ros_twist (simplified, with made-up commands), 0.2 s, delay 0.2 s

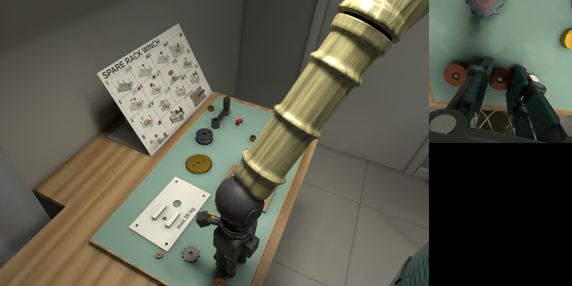R 479 181 44, 0 0 -100, 7 -100 0, 30. Camera 308 438 701, 49 -54 -69, -73 -69 2

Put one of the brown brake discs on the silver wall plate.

twist: {linear: {x: 0.001, y: 0.000, z: 0.054}, angular: {x: 0.00, y: 0.00, z: 0.00}}
gripper: {position: 0.022}
